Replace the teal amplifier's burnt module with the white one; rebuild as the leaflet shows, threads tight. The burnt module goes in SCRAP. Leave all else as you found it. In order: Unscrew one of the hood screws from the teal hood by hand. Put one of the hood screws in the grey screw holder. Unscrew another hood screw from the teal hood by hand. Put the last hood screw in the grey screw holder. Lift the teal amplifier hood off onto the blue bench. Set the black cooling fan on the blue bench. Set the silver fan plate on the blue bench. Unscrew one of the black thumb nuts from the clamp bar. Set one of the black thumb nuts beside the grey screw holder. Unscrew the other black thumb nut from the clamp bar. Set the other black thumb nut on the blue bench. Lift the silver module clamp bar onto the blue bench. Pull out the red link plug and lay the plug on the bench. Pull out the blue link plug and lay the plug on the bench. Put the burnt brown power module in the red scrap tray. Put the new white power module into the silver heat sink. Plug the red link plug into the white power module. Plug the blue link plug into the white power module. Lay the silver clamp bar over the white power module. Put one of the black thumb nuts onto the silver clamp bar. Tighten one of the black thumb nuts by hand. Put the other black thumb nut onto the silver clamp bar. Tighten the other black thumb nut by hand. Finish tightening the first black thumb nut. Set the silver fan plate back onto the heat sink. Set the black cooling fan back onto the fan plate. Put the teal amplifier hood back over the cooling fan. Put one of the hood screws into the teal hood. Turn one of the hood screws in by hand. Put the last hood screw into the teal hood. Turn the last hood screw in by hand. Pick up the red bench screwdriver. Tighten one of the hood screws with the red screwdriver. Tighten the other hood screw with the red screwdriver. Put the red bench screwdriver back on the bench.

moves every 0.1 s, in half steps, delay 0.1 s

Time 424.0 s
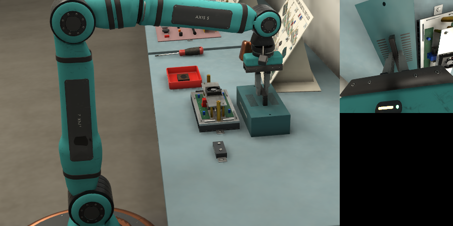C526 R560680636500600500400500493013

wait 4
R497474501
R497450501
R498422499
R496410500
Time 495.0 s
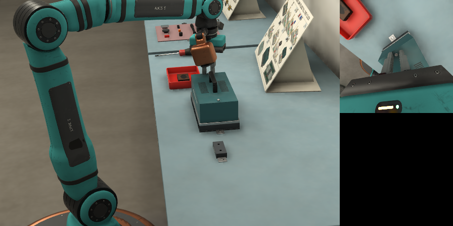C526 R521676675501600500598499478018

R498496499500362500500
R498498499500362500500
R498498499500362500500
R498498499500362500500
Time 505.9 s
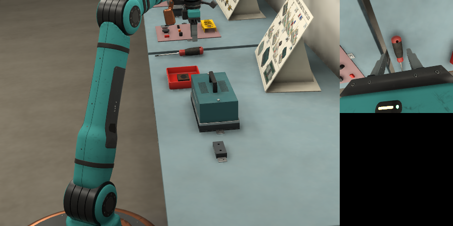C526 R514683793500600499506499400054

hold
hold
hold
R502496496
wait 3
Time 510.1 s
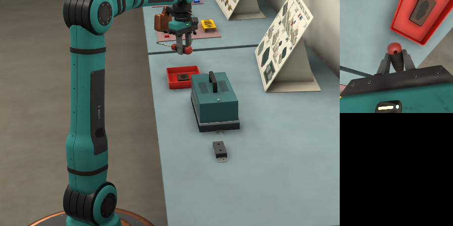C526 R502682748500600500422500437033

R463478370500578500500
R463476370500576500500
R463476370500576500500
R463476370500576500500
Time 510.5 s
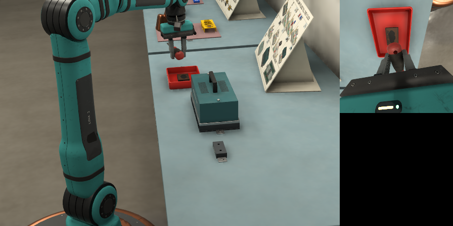C526 R496679725500600500402500479033

R463478370500578500500
R464478368500578500500
R463478370500578500500
R463476370500576500500
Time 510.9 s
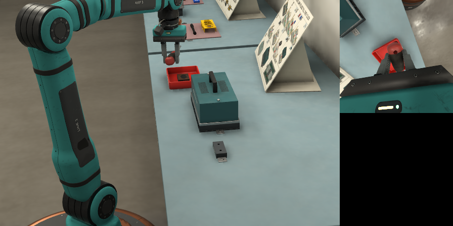C526 R489675703500600500403500525033

R463476370500576500500
R463478370498578499500
R463480370498582499500
R463482370498586499500
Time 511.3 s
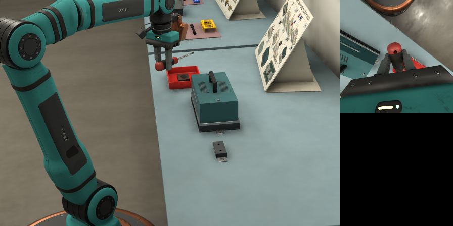C526 R483672681500600501425499566033

R464484373500594500500
R465488375500598500500
R468496390498580499500
R472506405498552499500
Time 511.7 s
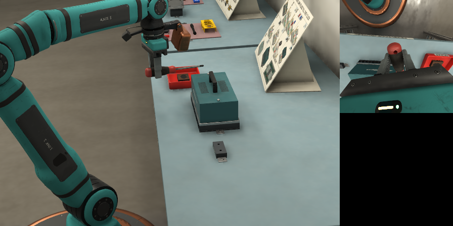C526 R477669659500600501471499596033

R481518430
R489526451
R507520475498500499500
R524510491
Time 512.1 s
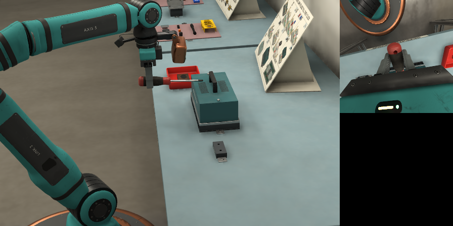C526 R473672645500600501493499600033

R539500502
R542498503
R538498504
R531500503
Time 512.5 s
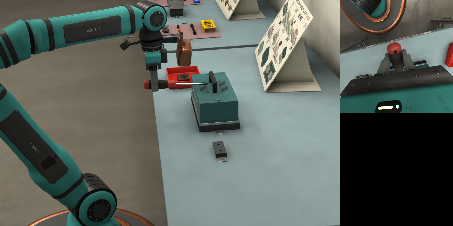C526 R478673644500600501493499600033

R521500503
R513498501
hold
hold
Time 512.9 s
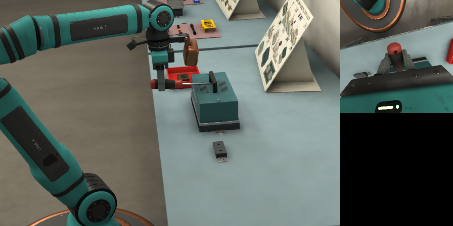C526 R482674645500600500493500600033

hold
hold
hold
R499500502
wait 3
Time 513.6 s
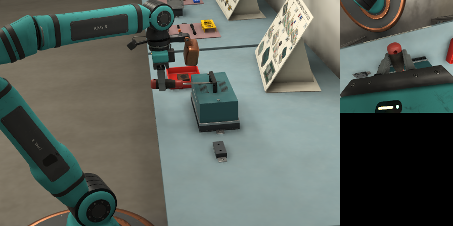C526 R482674645500600500493500600033

R500498500500500500508
R500496500
R502486501
R502474501
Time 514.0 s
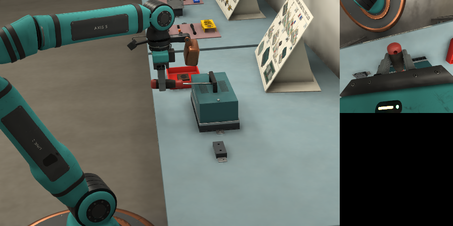C526 R482674645500600500493500600033

R504458502
R506446501
R513436501498500499508
R520428500
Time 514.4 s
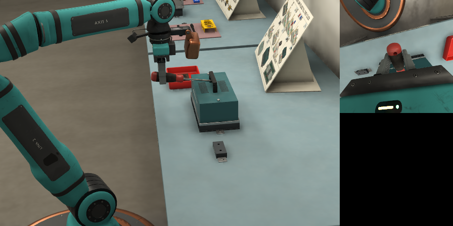C526 R483667645500600500493500600033

R528422501
R539420502500500500508
R549420504
R555424505
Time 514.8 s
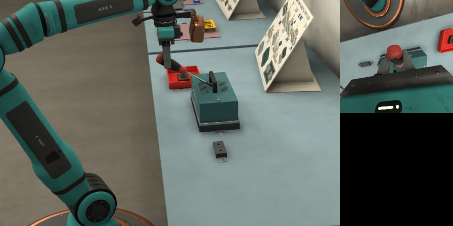C526 R489654645500600500493500600032

R563430506
R570436505
R575446504
R575454504
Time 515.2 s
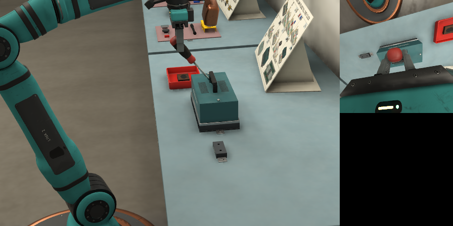C526 R500642646500600500493500600032

R572466505
R568472504
R564480504
R556486503
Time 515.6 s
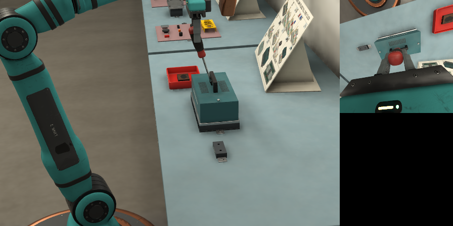C526 R512636647500600500493500600032

R545490502
R536494503
R523496502
R513498501
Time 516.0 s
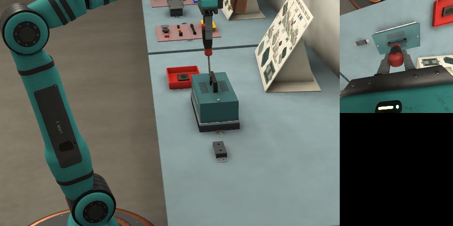C526 R520635648500600500493500600032

R504498500
hold
hold
R494498499501500498490
R487494499
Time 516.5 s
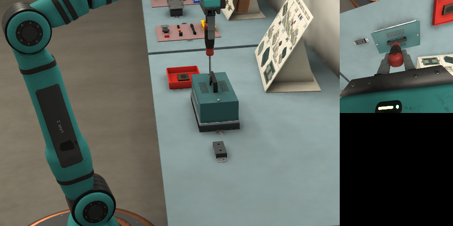C526 R522635648500600500493500600032

R487474499
R490450498
R498428495
R500424489499494502500
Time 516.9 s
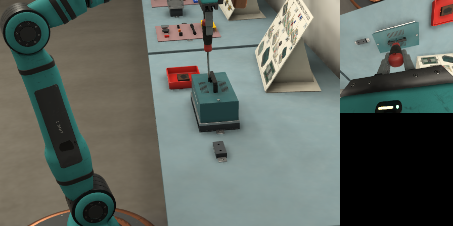C526 R520630648501600500493500600031

R502440481500468500500
R502466475500436500500
R502486470500404500500
R502498470500386500500
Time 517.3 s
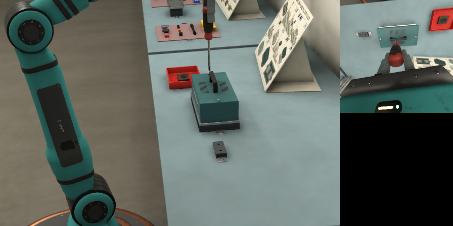C526 R521621645501600500471500596031

R504502471498378499500
R503504469498374499500
R504506467497374501500
R505508465499374502500
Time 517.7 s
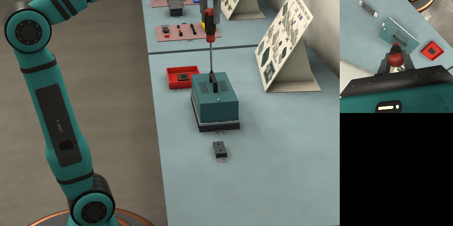C526 R522622640501600500414501552031

R505510465499374502500
R504510467500374500500
R503510469500372500500
R501510472500372500500
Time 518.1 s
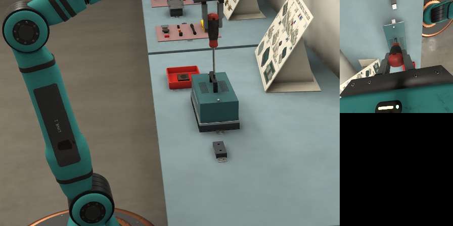C526 R523624634501600500402501479031

R503516473499384502500
R504522471497404501500
R503530473498434499500
R502536481498464499500
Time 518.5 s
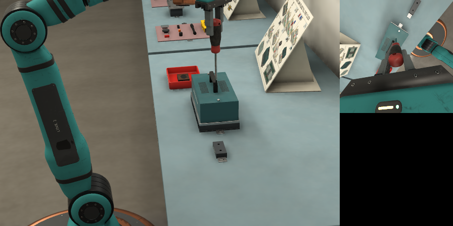C526 R524627629500600500436500423031

R498534490
R499524497500498500500
R499514497
hold
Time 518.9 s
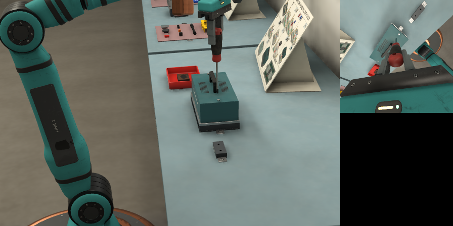C526 R524633627500600500444500417031

hold
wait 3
R499498488
R499500478500498500500
R498502469
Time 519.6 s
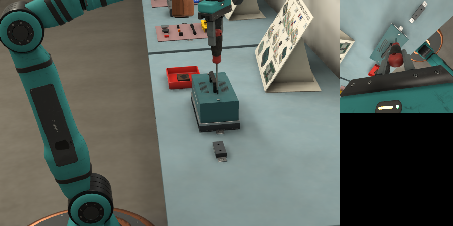C526 R524633627500600500444500417031

R498502471
R498502479
hold
hold
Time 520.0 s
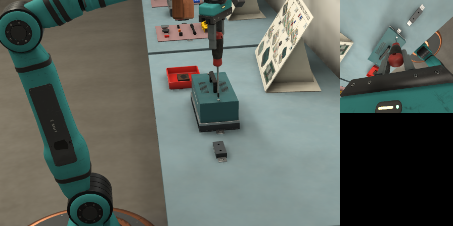C526 R524634622500600500445500417031

hold
hold
R496502498
R496506498
R498510499
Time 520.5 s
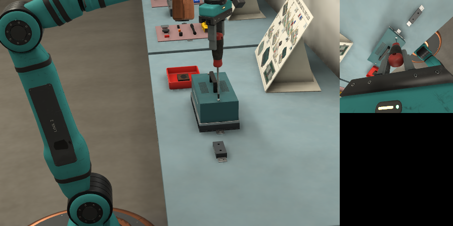C526 R524634622500600500445500417031

R498510499
R498510499
R498498499
hold
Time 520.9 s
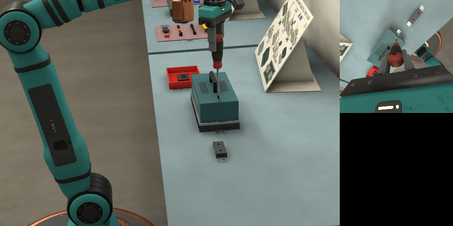C526 R524635621501600500445500417031

hold
hold
hold
hold
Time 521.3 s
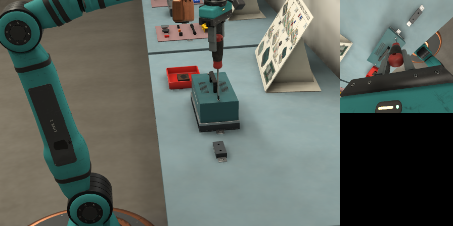C526 R524635621500600500445500417031

R497500501
R497504501500508500500
R499506502500542500500
R501506503500580500500
R502506501502608501500
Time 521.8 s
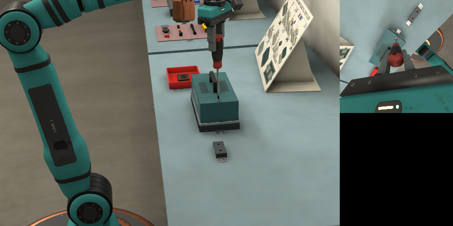C526 R524635622501600500435500424031

R502506501502618501500
R503506499503620499500
R502506501500622500500
R503506499500622500500
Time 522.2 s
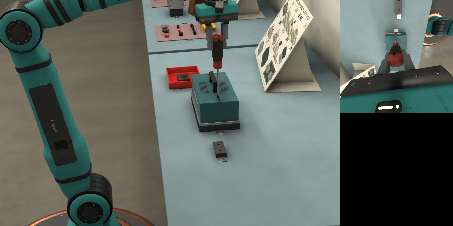C526 R525635622500600500401500483031

R501506498500622500500
R501506498501620498500
R501506498500620500500
R501506498500620500500
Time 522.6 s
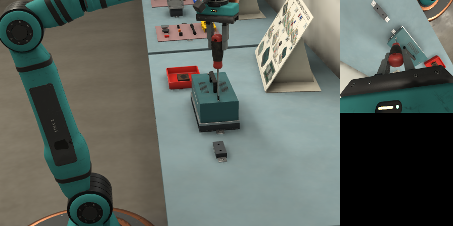C526 R525635622500600500415500552031

R500506496500622500500
R500506496500622500500
R498504495500622500500
R497504497500620500500
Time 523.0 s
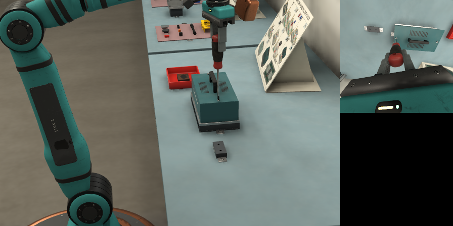C526 R526636621500600500470500596031

R497504497500614500500
R497504497500580500500
R498504499500542500500
R498504499
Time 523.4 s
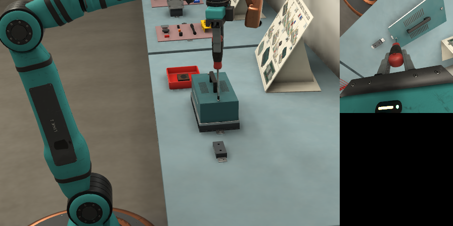C526 R526636621500600500530500596031

hold
hold
R498504499500534500500
R497504497500568500500
R497504497500596500500
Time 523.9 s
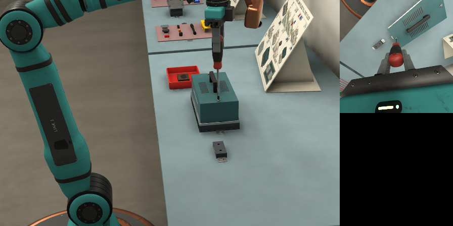C526 R525636621500600500535500594031

R495504496500602500500
R496504498500604500500
R496504498500604500500
R496504498500604500500
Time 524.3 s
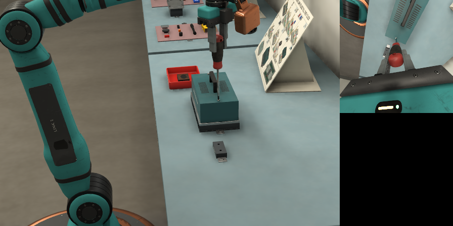C526 R525636620501600500581499559031

R496504498500598500500
R496504498500568500500
R496504498500536500500
hold
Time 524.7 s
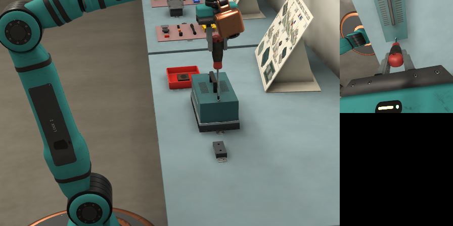C526 R525636620500600500600500507031

hold
R498504499
R498504499500508500500
R497504501500534500500
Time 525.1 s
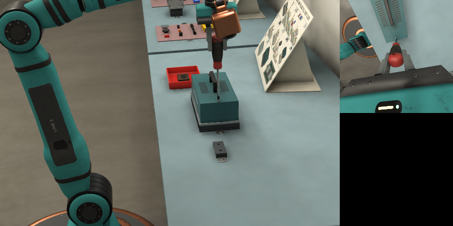C526 R525636620501600500600499503031

R496504500500566500500
R496504500500590500500
R496504500502600501500
R496504500502602501500
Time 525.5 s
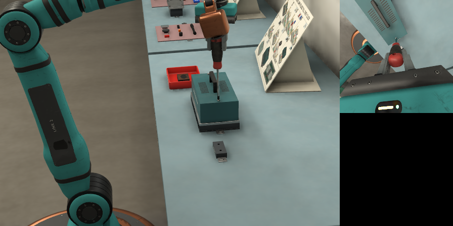C526 R524636620501600500594499467031

R496504500502596501500
R497504501502570501500
hold
hold
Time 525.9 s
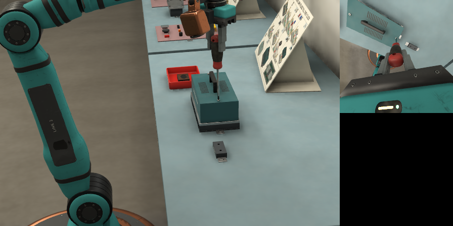C526 R524636620500600500568500427031

R498504499500506500500
hold
hold
R498500499500494500500
R498498499500486500500
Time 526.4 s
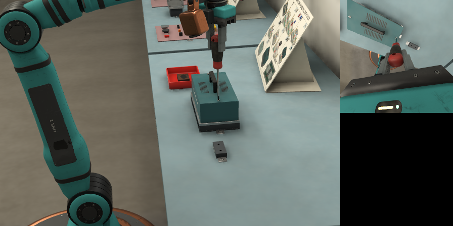C526 R524636621500600500566500425031

R498490499500486500500
R496478498
R497460503
R496448509500496500500
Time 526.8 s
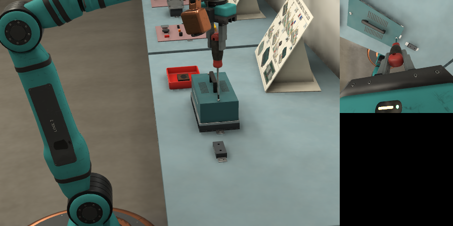C526 R524634621500600500571500430031

R497450523500482500500
R495462535500462500500
R495476537500428500500
R494486533502398501500
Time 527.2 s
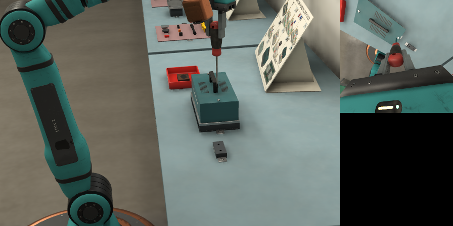C526 R524626625500600499580500440031

R497490527502376501500
R497492527502370501500
R495494531501368498500
R494494533501368498500
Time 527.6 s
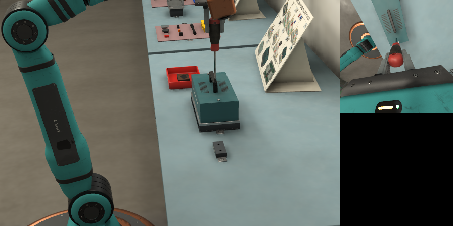C526 R524625630499600500600501507031

R494494533501368498500
R495494535500368500500
R495496537500370500500
R494496539500368500500
